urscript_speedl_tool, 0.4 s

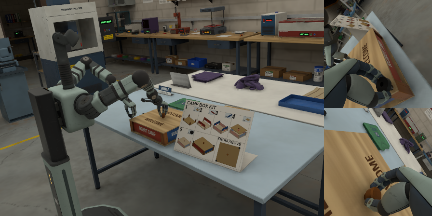R -66 695 1788, 0 100 3, 60 -2 80, 20, tips 13 22 104, 21 53 105, 5 56 105, -8 36 47. L -277 692 1817, 0 100 0, -82 0 57, 19, tips 12 -21 104, 19 -55 105, 5 -52 105, -8 -36 47. Base. Camera 1613, -3 34 94, 99 10 0

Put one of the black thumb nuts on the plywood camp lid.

speedl(in_tool([0.000, 0.000, 0.000, 0.00, 0.00, 0.00]), a=5) # right
rq_move(240) # right
set_thumb([0.000, 0.000, 0.000]) # right
set_index([0.000, 0.000, 0.000]) # right
set_middle([0.000, 0.000, 0.000]) # right
set_ring([0.000, 0.000, 0.000]) # right
speedl(in_tool([0.000, -0.001, 0.001, -0.01, 0.01, 0.96]), a=5) # left
rq_move(242) # left
set_thumb([0.000, 0.000, 0.000]) # left
set_index([0.000, 0.000, 0.000]) # left
set_middle([0.000, 0.000, 0.000]) # left
set_ring([0.000, 0.000, 0.000]) # left
set_base([0.000, 0.000, 0.000])
